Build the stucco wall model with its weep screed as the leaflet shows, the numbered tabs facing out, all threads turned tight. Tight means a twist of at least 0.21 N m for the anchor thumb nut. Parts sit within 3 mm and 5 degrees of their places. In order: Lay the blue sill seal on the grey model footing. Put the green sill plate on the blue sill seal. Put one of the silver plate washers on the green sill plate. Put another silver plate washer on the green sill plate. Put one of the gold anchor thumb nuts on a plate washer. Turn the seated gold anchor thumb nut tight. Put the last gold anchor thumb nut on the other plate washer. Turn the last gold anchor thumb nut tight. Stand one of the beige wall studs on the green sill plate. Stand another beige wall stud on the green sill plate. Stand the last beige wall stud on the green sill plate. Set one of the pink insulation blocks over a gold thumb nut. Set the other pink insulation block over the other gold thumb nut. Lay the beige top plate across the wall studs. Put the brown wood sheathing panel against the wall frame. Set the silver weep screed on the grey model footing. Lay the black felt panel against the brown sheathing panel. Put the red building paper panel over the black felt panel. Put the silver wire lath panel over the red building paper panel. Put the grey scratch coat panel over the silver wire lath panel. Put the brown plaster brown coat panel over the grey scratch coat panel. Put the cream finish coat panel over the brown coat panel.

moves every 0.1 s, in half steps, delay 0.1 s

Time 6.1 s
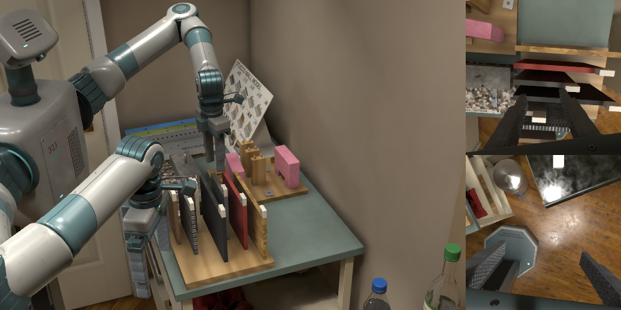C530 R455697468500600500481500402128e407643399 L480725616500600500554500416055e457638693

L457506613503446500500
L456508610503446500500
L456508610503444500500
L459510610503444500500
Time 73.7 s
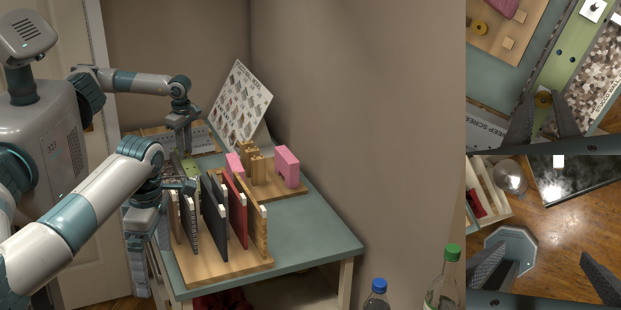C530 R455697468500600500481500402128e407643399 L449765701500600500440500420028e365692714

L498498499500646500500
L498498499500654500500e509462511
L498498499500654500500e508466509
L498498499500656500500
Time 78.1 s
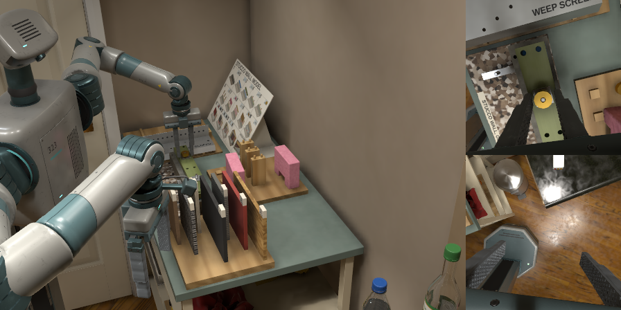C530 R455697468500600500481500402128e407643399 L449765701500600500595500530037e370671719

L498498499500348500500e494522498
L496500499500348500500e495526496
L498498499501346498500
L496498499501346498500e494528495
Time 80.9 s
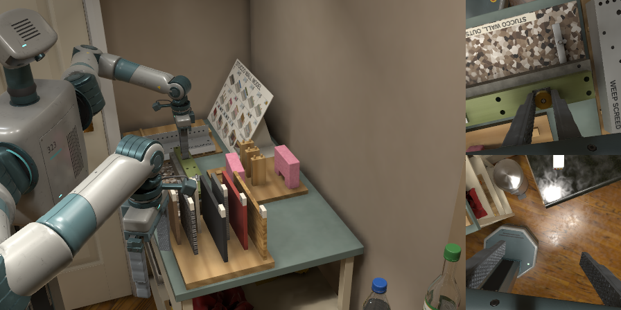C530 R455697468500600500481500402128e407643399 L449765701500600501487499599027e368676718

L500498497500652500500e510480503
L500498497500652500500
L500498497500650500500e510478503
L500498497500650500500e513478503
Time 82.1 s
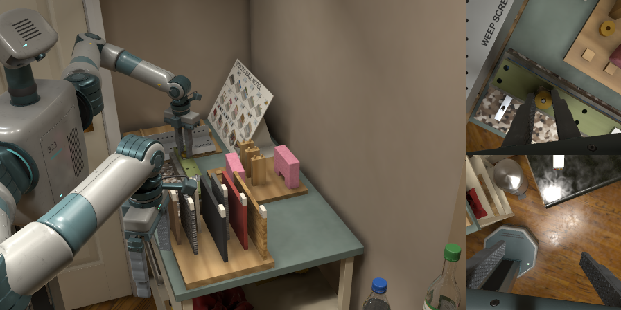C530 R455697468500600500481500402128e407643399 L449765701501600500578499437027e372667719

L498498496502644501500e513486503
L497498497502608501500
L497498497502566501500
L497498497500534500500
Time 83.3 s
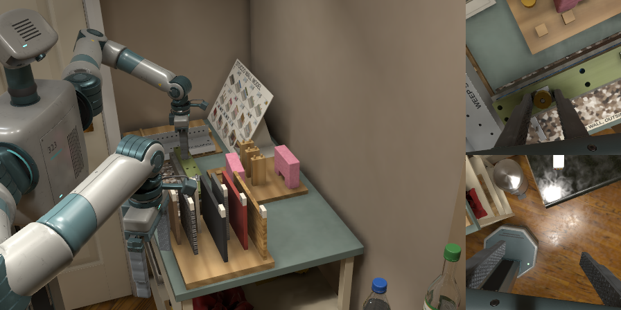C530 R455697468500600500481500402128e407643399 L449765700500600500502500400037e373664720

L500472500
L512466502
L527468505500496500507
L556474508500484500500e549512505
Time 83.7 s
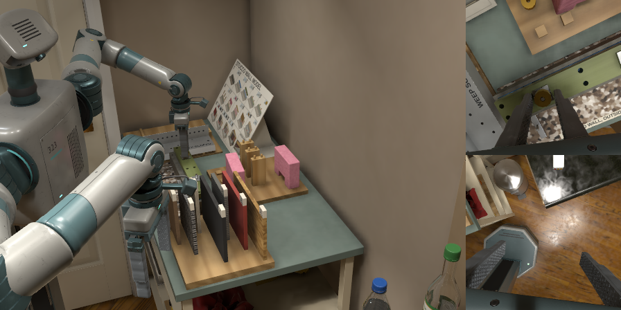C530 R455697468500600500481500402128e407643399 L449763701500600500502500400037e373663720

L586478510500470500500
L607486513500460500500
L616498512500452500500
L616514512500450500500
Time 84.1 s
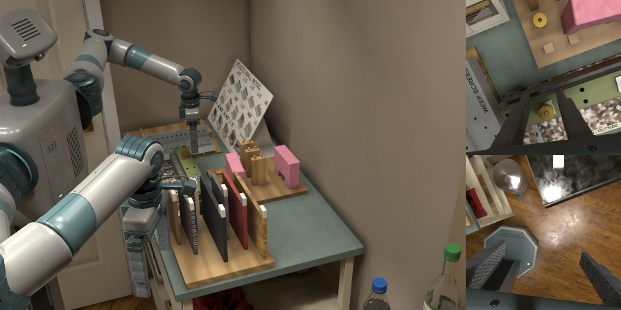C530 R455697468500600500481500402128e407643399 L460759702500600500513500401044e382665721

L613530509500448497500
L610546507501448498500
L605556503501450498500
L592556500501462498500
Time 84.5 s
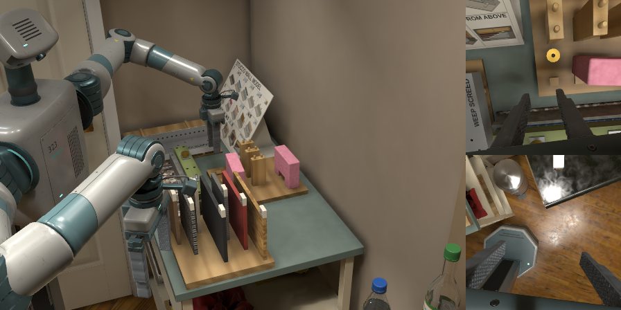C530 R455697468500600500481500402128e407643399 L478763704500600499540500408044e400665720

L575552498
L549544497
L525538498
L508524499
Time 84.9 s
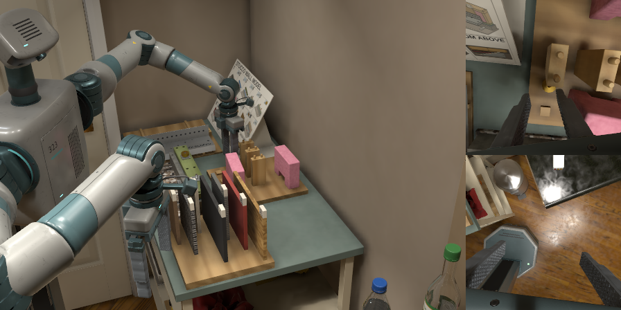C530 R455697468500600500481500402128e407643399 L491772704500600500554500416044e416667718

hold
L498504499
hold
hold
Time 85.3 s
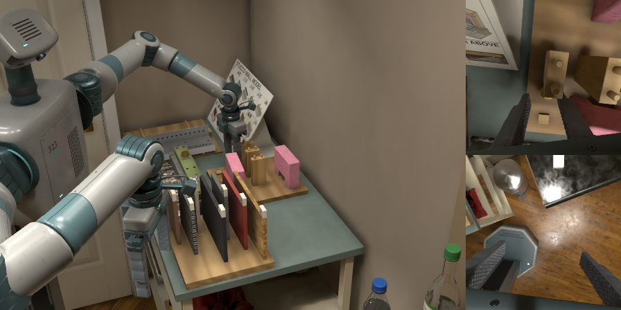C530 R455697468500600500481500402128e407643399 L493775704500600500554500416044e418667717

hold
L502512491500498500500
L506526487
L507540485
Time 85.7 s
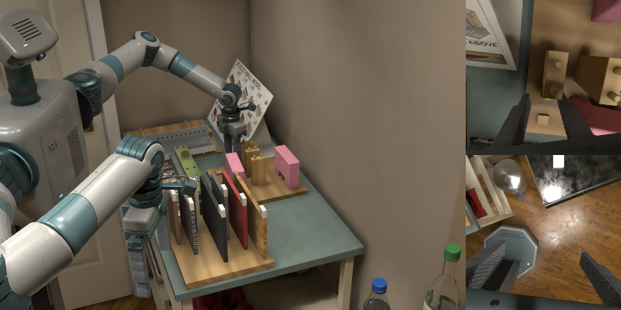C530 R455697468500600500481500402128e407643399 L493776704500600500555500416044e419667717

L503544490
L501534496
L498520499
hold
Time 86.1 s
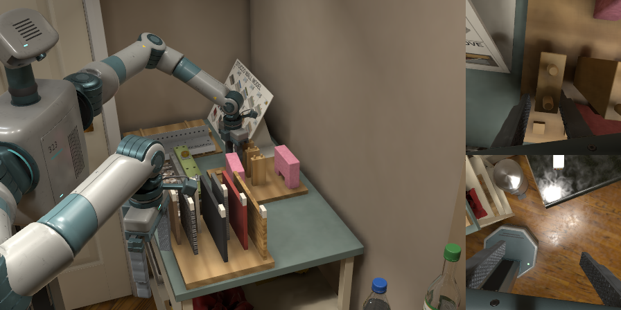C530 R455697468500600500481500402128e407643399 L494783702500600500555500417044e423669716

hold
hold
L498498499500500500460
L498498499500500500460
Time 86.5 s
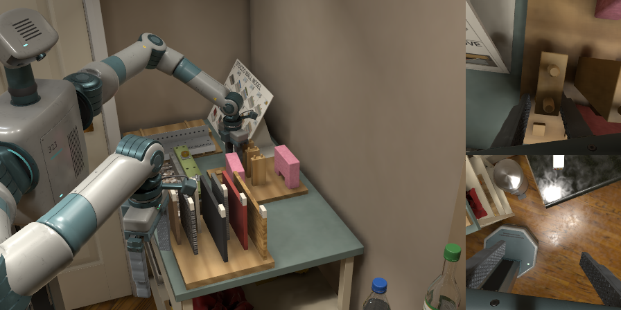C530 R455697468500600500481500402128e407643399 L494783702500600500555500416044e423669715

L497498497500500500464
hold
L497496497
L498486499
L496474499
L483462501
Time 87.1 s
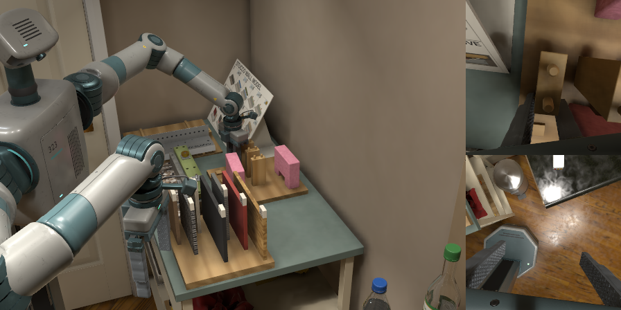C530 R455697468500600500481500402128e407643399 L494783702500600500555500417028e423669715

L462452502
L433438501
L411424493e392488521
L400416475e380492521
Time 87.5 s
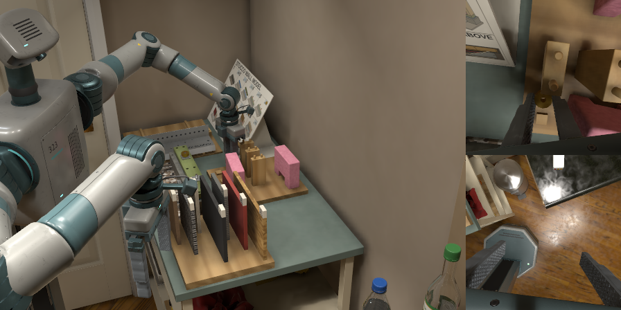C530 R455697468500600500481500402128e407643399 L490777703500600500555500416028e417667717

L395416453
L406420425
L417426403
L432438385
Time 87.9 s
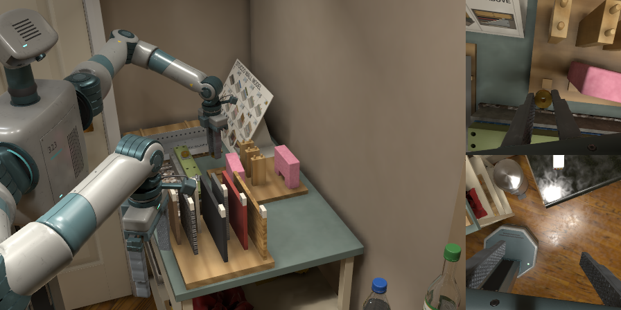C530 R455697468500600500481500402128e407643399 L473763696501600500555500417028e396666721

L443452373
L452470365
L459480366e541508495
L468492383e549508497
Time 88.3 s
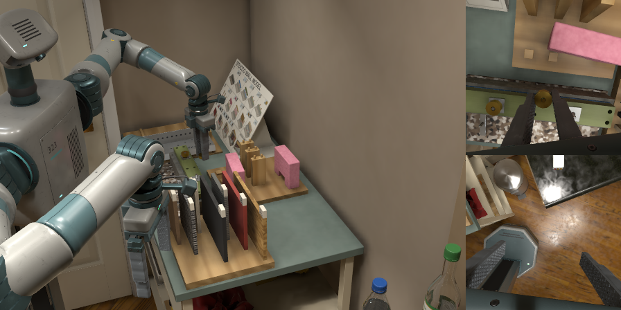C530 R455697468500600500481500402128e407643399 L465756679501600500555500417028e395665721

L477498410
L484510445
L491518471497494500500
L495518488498462499500
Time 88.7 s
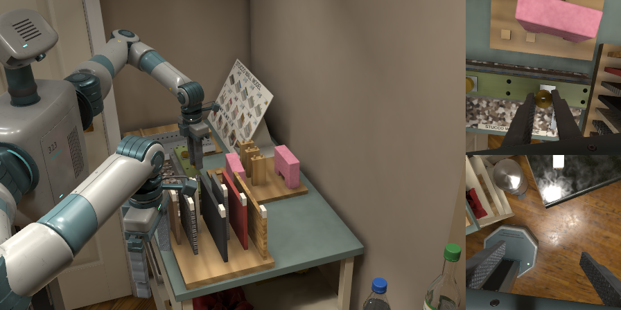C530 R455697468500600500481500402128e407643399 L462756664500600500555500416028e402666720

L497510497500424500500
L498504499500392500500
L498500499500378500500
L498498499500372500500
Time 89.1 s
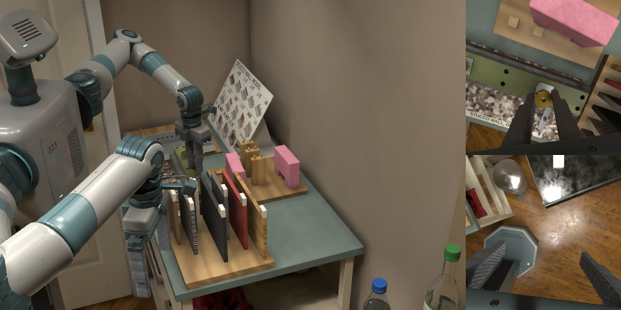C530 R455697468500600500481500402128e407643399 L461758663500600500577500436028e403666720

L498498499500370500500
L498498499500368500500e501506498
L497498500500368500500
L497498500500368500500
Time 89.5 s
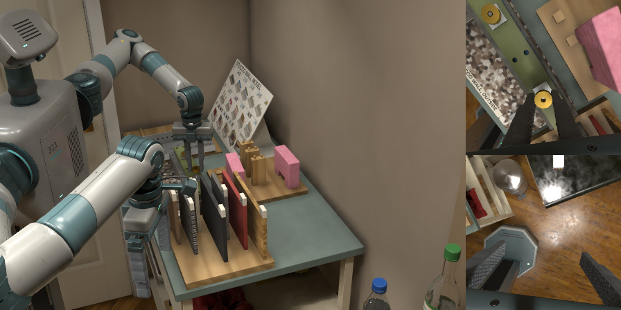C530 R455697468500600500481500402128e407643399 L461759663500600500600500499028e404666720

L497496500500368500500
L498498499501368498500
L498498499501374498500
L498498499501408498500
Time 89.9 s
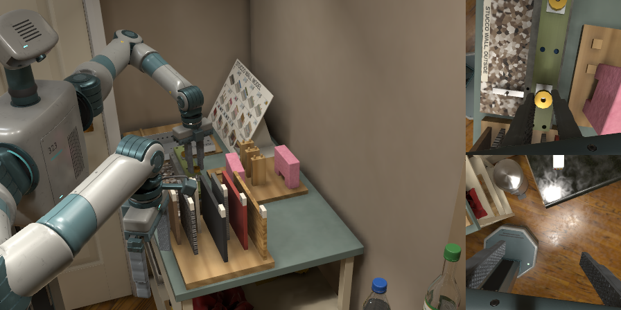C530 R455697468500600500481500402128e407643399 L461759663500600500571500570028e404666720

L498498499500444500500
hold
hold
hold
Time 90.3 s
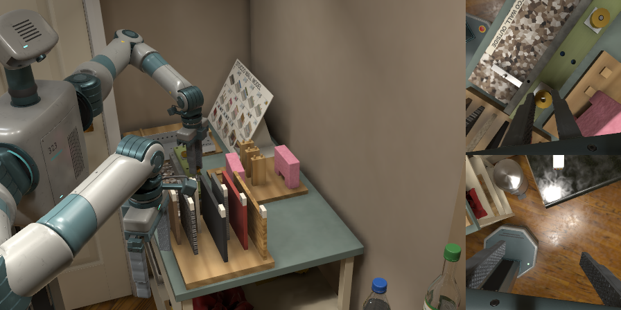C530 R455697468500600500481500402128e407643399 L461759663500600500546500589028e404666720

hold
L496504499
L496510499
L497518500
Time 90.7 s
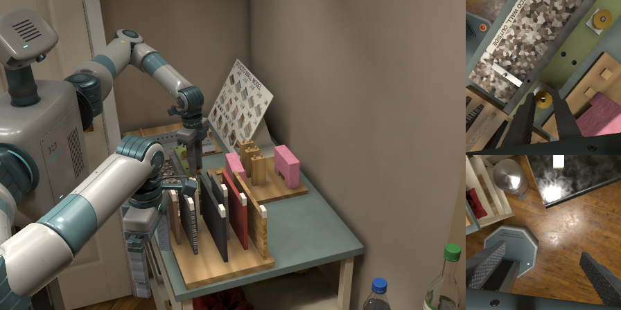C530 R455697468500600500481500402128e407643399 L461759663500600500545500589028e404666720

L498522499
L498524499
L498522499
L497516500
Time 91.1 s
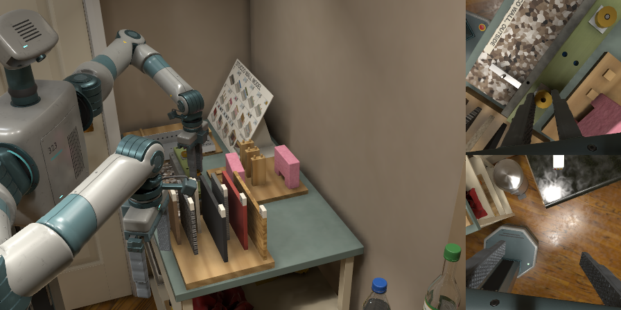C530 R455697468500600500481500402128e407643399 L461762663500600500545500589028e405666720

hold
hold
hold
L497500497500542500500
L497500497500582500500
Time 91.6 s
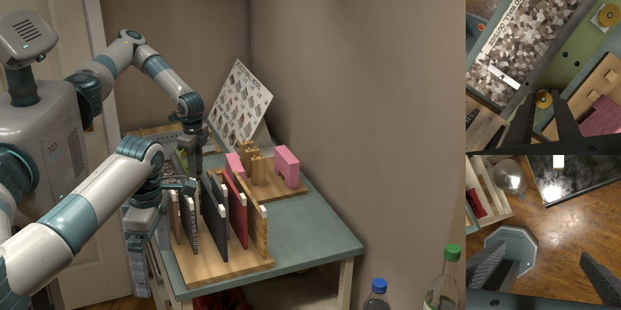C530 R455697468500600500481500402128e407643399 L461764663500600500545500589028e406666720

Re503500500 L497500497500618500500e503504500
L497500497500632500500
L498500499500638500500
L498500499500640500500
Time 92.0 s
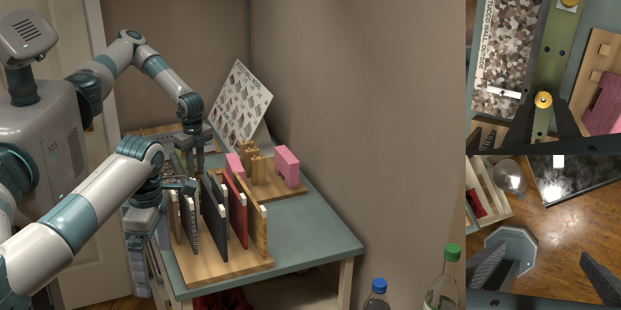C530 R455697468500600500481500402128e407643399 L461764663500600500582500558028e406666720

L498500499500642500500
L498500499500642500500
L498500499500642500500
L498500499500640500500e501502498
